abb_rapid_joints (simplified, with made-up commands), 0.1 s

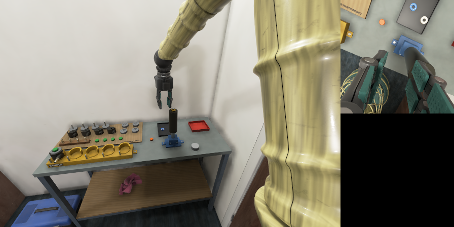R joints 155 7 0 98 -7 -57 9, 745 -283 291, 1 0 -100, -14 -99 -1, 40. Torso joints 505. Head -25 31. Camera 132 -38 618, 78 -36 -51, -42 -91 0
MoveAbsJ [155.5,6.9,-0.4,97.7,-7.0,-57.3,8.7], v10, fine, tool0;
g_MoveTo 39.8;
Set_torso [505.4];
Set_head [-24.6,30.5];

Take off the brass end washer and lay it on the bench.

MoveAbsJ [156.6,8.9,-2.6,98.6,-8.4,-57.6,6.8], v300, fine, tool0;
